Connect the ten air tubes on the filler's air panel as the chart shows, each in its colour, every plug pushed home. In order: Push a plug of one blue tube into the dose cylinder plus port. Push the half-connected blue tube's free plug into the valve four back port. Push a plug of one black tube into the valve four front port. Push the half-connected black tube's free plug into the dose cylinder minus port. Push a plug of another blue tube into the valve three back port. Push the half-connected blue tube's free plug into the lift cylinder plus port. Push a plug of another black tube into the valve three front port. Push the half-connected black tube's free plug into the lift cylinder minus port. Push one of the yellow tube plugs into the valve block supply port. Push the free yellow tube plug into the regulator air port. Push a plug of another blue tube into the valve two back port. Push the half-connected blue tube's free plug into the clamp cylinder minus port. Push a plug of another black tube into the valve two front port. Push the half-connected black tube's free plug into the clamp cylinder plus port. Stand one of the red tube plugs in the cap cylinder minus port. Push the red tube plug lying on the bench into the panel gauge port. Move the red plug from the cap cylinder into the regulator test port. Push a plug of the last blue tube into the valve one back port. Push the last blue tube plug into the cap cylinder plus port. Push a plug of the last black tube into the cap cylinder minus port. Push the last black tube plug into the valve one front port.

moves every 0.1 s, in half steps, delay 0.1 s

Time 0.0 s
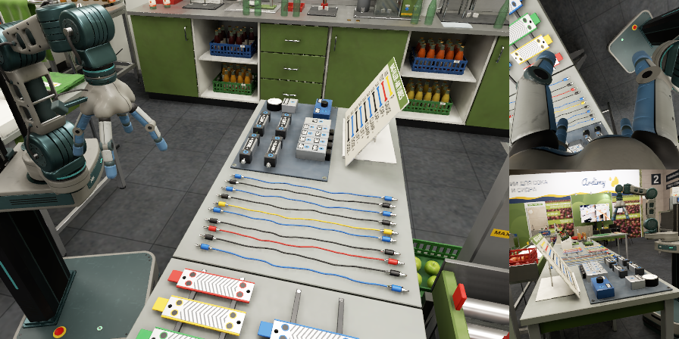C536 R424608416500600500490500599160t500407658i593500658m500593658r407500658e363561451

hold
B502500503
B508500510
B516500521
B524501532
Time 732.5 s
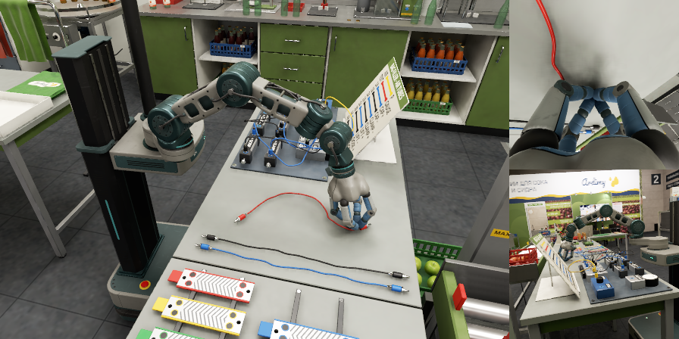C536 R569679425528593477580465452009t500485656i511500654m500514655r488500654e489592467

R484502494508522499500
hold
Rt500498501
R500500500500500500500r499500500
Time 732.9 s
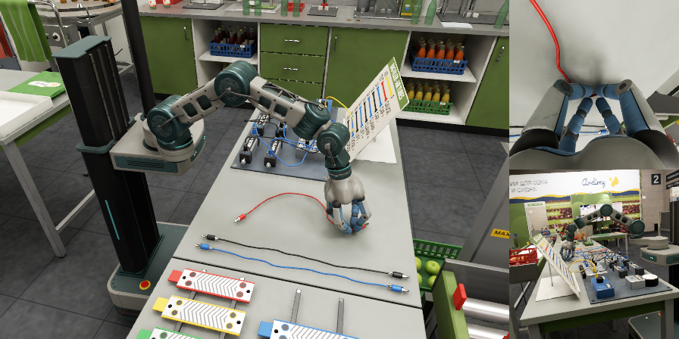C536 R567679425526594478575466443015t500483657i517500657m500517657r483500657e489591466

hold
Rt500498501
Rt500487501i510500500m500510500r490500500
Rt500485500
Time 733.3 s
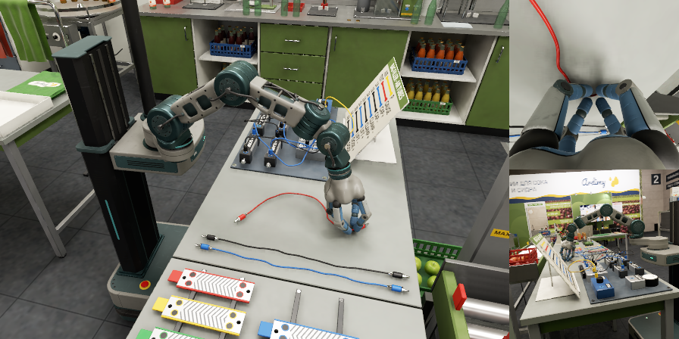C536 R567679425526594478575466443018t500482657i519500657m500519657r481500657e488591466

Rt500485500r492500500
Rt500488501
R500496500t500491502
R500482500t500492503
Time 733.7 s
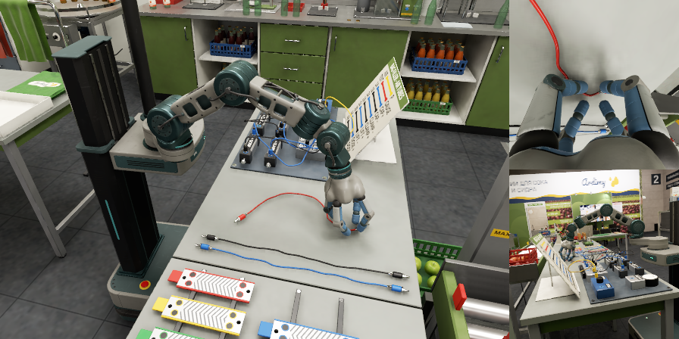C536 R567678425526594478575466443038t500470656i527500657m500527657r473500657e488591466

R500466500
R501452502t500503501
R501460502t500507499
R500480500t500507499
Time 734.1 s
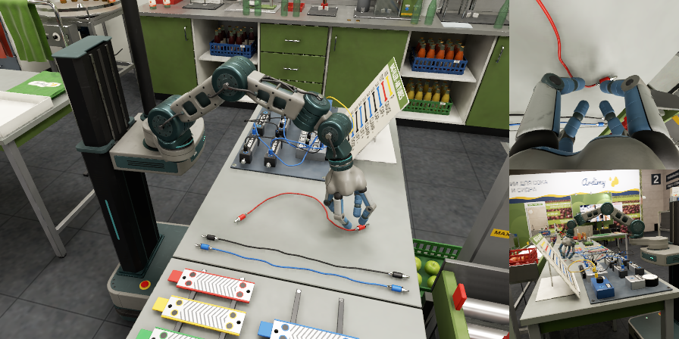C536 R567670425526594478575466443040t500468658i527500657m500527657r473500657e487587467

hold
Rt500502500
hold
R503500501503496497500
R506496499509492487500
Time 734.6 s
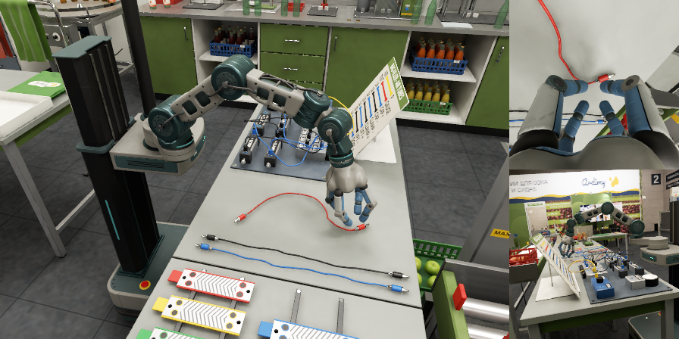C536 R567669425526594478575466443036t500473658i527500657m500527657r473500657e486587467

R508492499514486478500
R510492498516482473500
R511494500520480471500
R511496500520480471500
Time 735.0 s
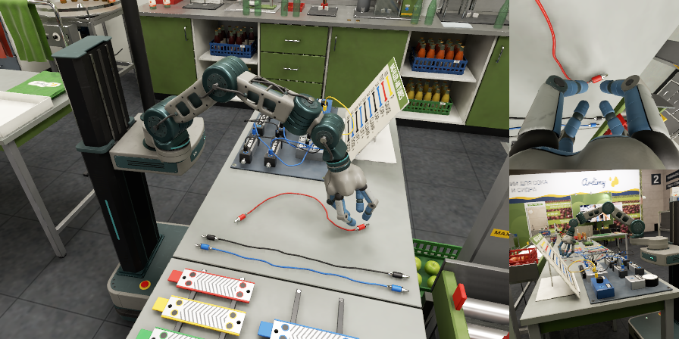C536 R569668425542590491575460447036t500473658i527500657m500527657r473500657e479587459

R510498498520480471500
R508500499522480470500
R507502497521480469500
R505504498521480469500
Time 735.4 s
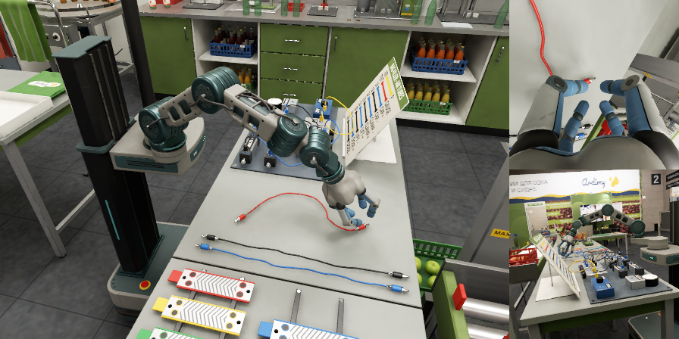C536 R572668425559580511573452451036t500473658i527500657m500527657r473500657e475593449

R506508499521480469500
R506510499521480469500
R504520500517482475500
R505532502512488482500
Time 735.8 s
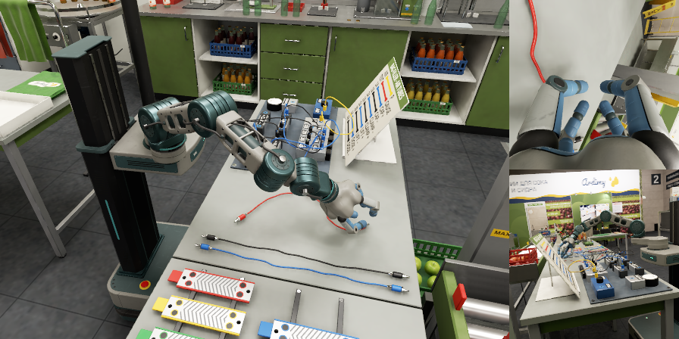C536 R574669425571563530569444454036t500473658i527500657m500527657r473500657e475607438

R508538503507494490500
R505536502
R501528502t500502499i498500499m500498499r502500499
R500522500t500506498i492500497m500492497r509500497
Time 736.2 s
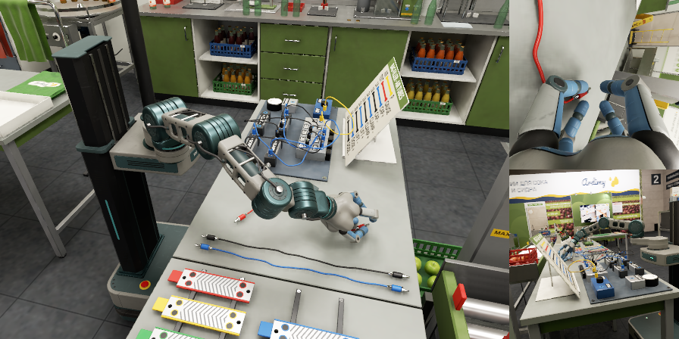C536 R575676426573558536568442454036t500473658i527500657m500527657r473500657e476615436

R500518500t500502499i498500499m500498499r503500499
R500520500500500500500t500504498i492500497m500492497r507500497
R500520500t500506498i488500495m500487495r512500495
Rt500507497i485500493m500485493r514500493
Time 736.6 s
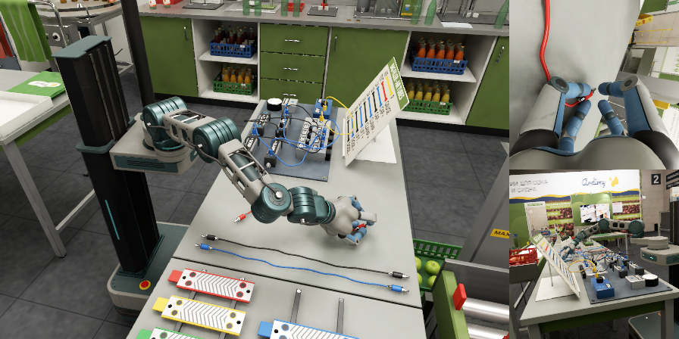C536 R575678426574557536567442455022t500480654i521500655m500521655r480500655e476616436

Ri489500495m500489495r512500494
R502504499t500506498r513500495
R502480499i497500499m500497499
R503470501
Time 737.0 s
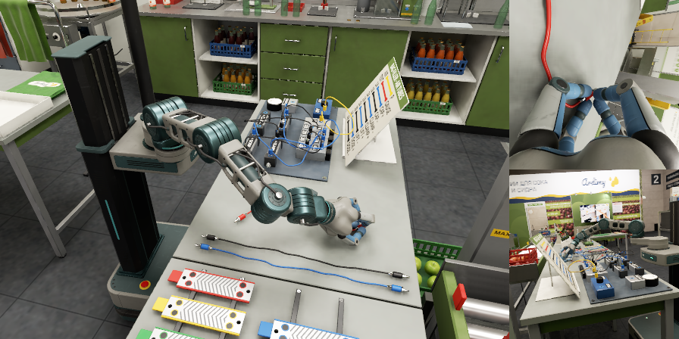C536 R575678426573558536568443454011t500481654i511500650m500511650r481500655e476615436

R499478503t500506498i499500500m500499500r511500495
Rt500502500i504500503m500504503r505500498
Rt500501500i505500503m500506503r503500498
R500498500
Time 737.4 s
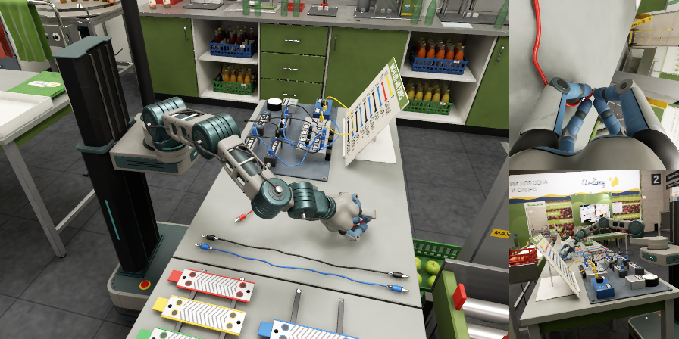C536 R575675426573558536568442454014t500480656i513500652m500512652r481500656e476613436

Rr504500498
R500496500t500503499m500500501r506500498
R499478503
R494456505500502500500e485470505
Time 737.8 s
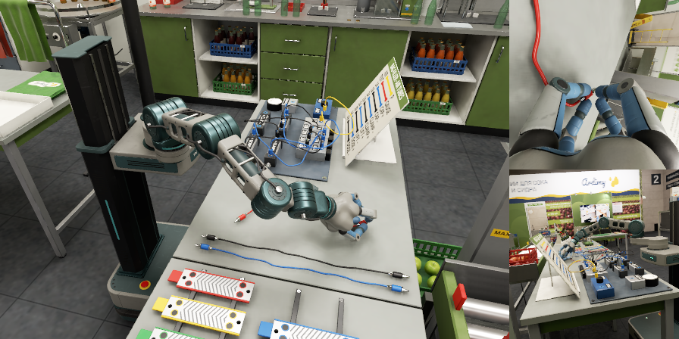C536 R575674426573558536568442454018t500480656i516500654m500516654r480500656e476612437

R486430513500504500500
R480410518500504500500
R475400527500504500500t500504499i498500500m500498499r506500497
R468400532500504500500t500503499i499500500m500500499r505500498
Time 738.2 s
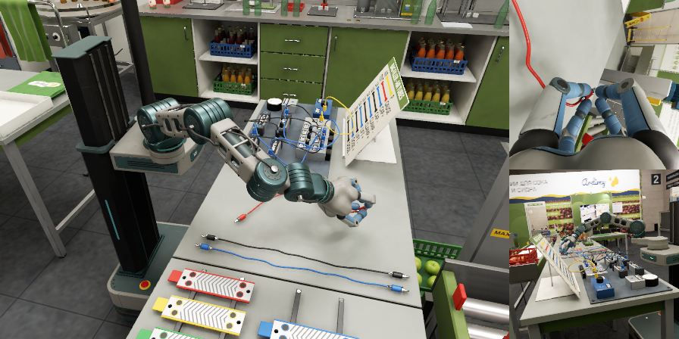C536 R572658429575557534566442452017t500480656i516500654m500515654r481500656e469597441

R460400538500504500500
R456404544501504502500t500504498i498500499m500498499r507500497
R454410549t500506497i496500498m500496498r510500495
R449414553500502500500t500507497i495500498m500494498r511500495
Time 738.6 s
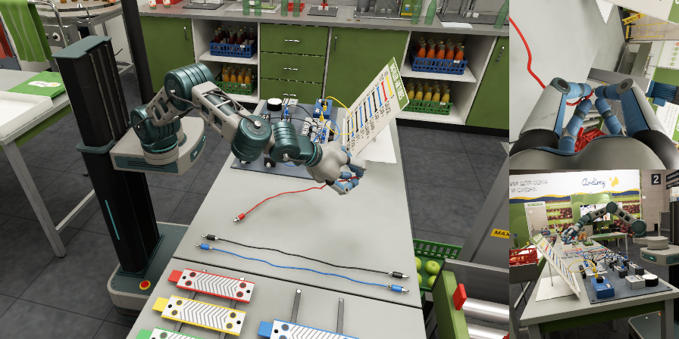C536 R563637437576558531564442450015t500480656i515500653m500514653r481500656e457579451

R447420559t500508497i494500497m500494497r513500494
R446424566500498500500t500508496i494500497m500494497r515500493
R446432570501494502500t500509495i494500496m500494496r515500492e439464545
R446438575501490502500t500509496
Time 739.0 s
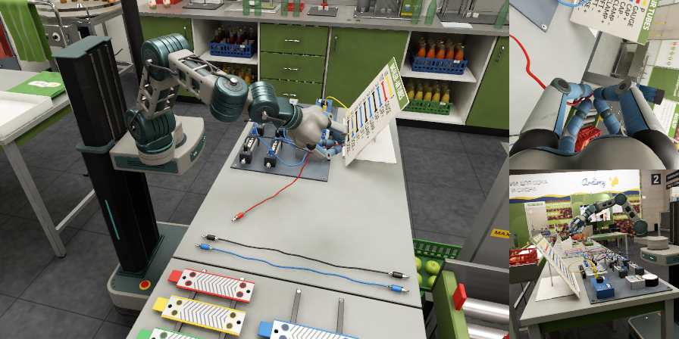C536 R551620450576557530564441450010t500481656i511500652m500510652r482500656e442568462

R444444580501488502500i495500497m500495497
R444454584499486503500
R443468589500484504500
R442480592500482504500
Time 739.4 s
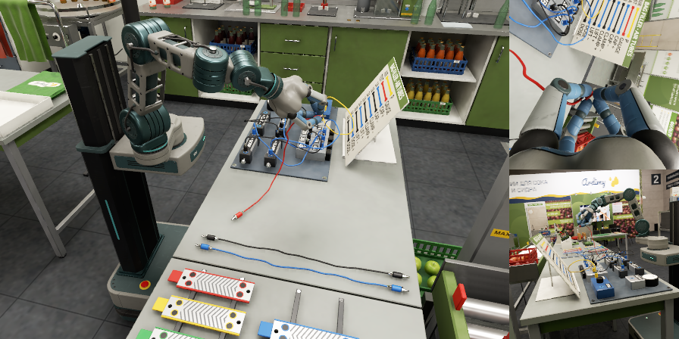C536 R539609468573558536568442456010t500481656i511500651m500510651r482500656e430563472

R444488595496476506500
R447490596495472509500
R448494598496470511500
R450498599494470511500
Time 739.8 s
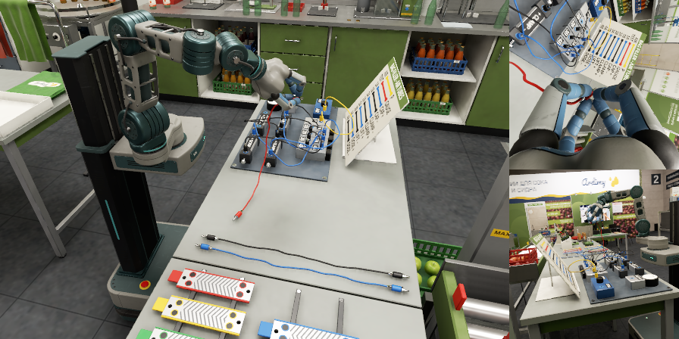C536 R526606488563563546577445470010t500481656i511500651m500510651r482500656e423561479

R453506600490472511500
R455516599488474512500
R457526598485474515500
R460534597483474516500
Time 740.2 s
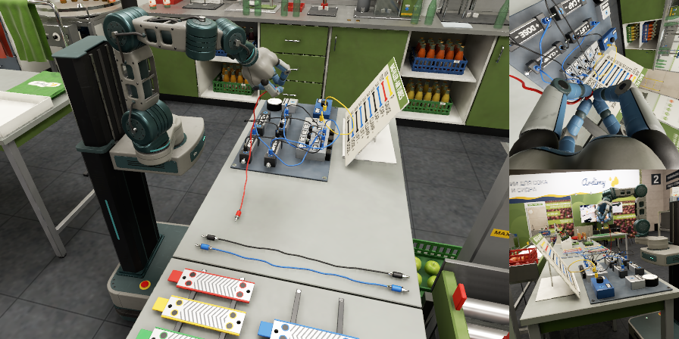C536 R515609509548571552586450490010t500481656i511500651m500510651r482500656e419561483

R465540599480472518500
R470544599473472519500
R475552597470472520500
R479556595463472521500
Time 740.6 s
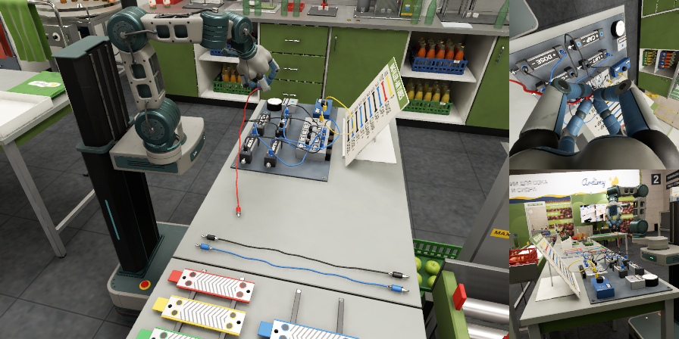C536 R507618530527585546591462516010t500481656i511500651m500510651r482500656e425561484

R487556587459474521500
R493554582456476520500
R498552573453480517500
R503550566450484516500
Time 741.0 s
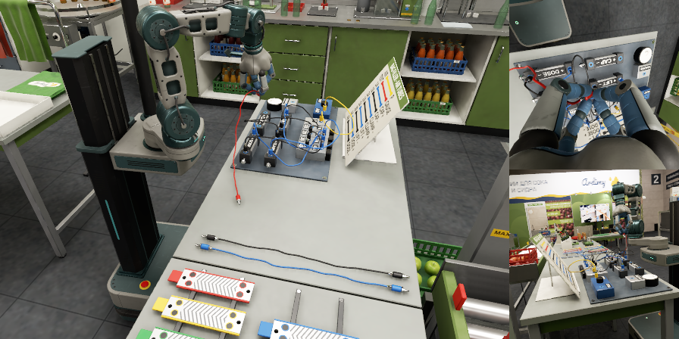C536 R503631548507598520590485542010t500481656i511500651m500510651r482500656e445561493

R508550558448488517500
R512550552447492515500
R511548543448496512500
R507548536452496511500
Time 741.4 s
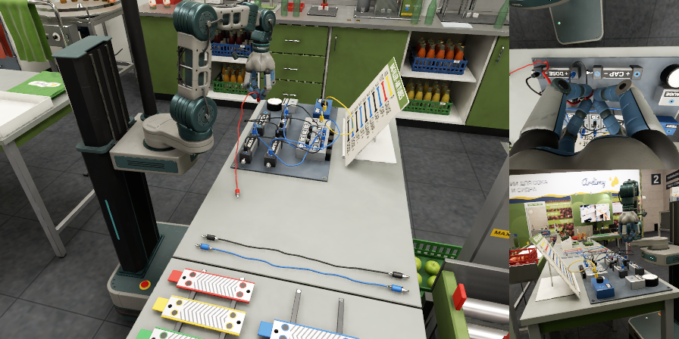C536 R504641558495598483586513549010t500481656i511500651m500510651r482500656e465563520

R503546525458498508500
R502544514463500506500
R502538505471500504500
R503530501479500503500
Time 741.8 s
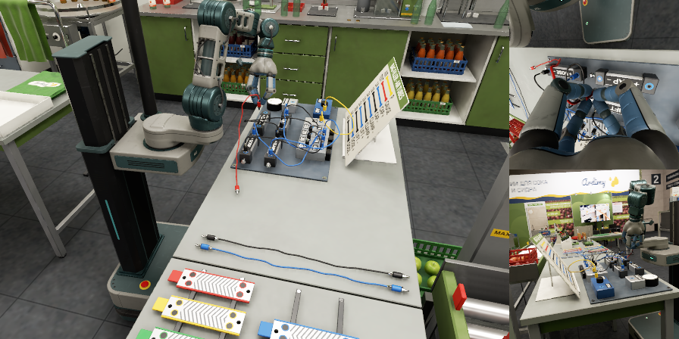C536 R504650563488589456584532544010t500481656i511500651m500510651r482500656e472568546

R502518499487500501500t500507497i498500499m500498499r512500494
Rt500503499i503500502m500503502r506500497
Rt500501499i505500503m500505503r504500498
Rt500502499i504500502
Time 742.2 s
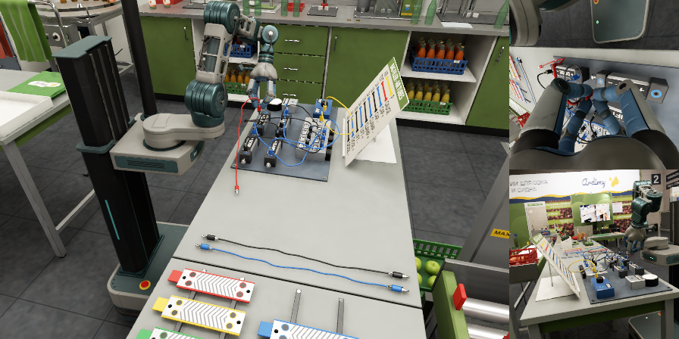C536 R505653563487586450583537541012t500481656i512500653m500512652r481500656e474570552

hold
hold
R499514492496500502500
R498530486495500502500t500504498i498500499m500498499r507500497
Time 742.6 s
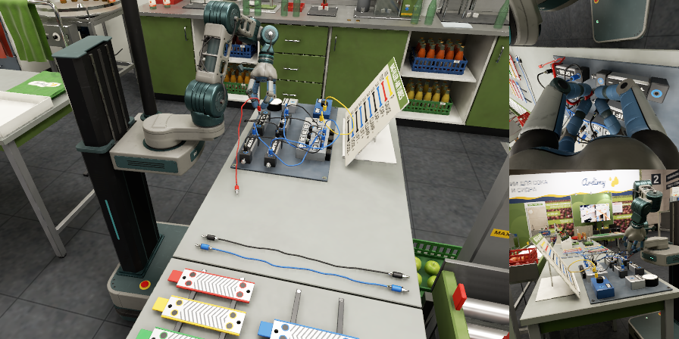C536 R505653563488585449583537541016t500480656i515500654m500515654r481500656e474570552

R499538487492500501500
R499538492494500501500t500506498i496500498m500496498r509500496
R500532500496500502500t500507498i495500498m500495498r512500495
R500524500498500501500t500508497i494500497m500494497r514500494
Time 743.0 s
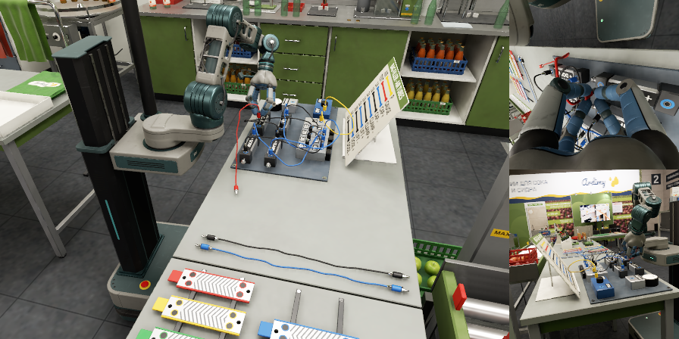C536 R504661560487582445583540539013t500481656i513500653m500512653r481500656e476574553

R500516500t500507497i496500499m500496499r512500495e504516500
R500510500t500504498i501500501m500501501r508500497
R500506500
R500506500t500505498
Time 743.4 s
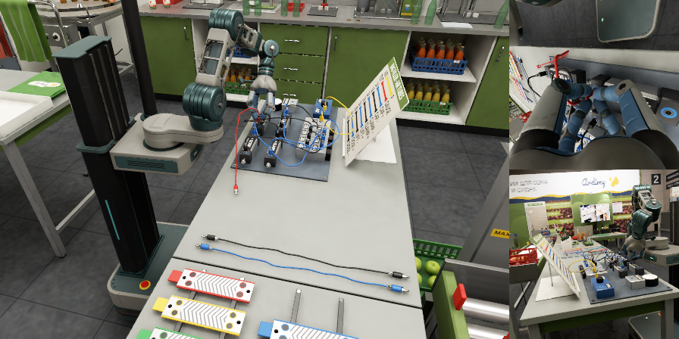C536 R504664560486582444583540539012t500481656i512500653m500511653r481500656e477576553

hold
Rt500506498i498500499m500498499r509500496
Rt500507497i496500498m500496498r511500495
Rt500509496i494500497m500494497r514500493
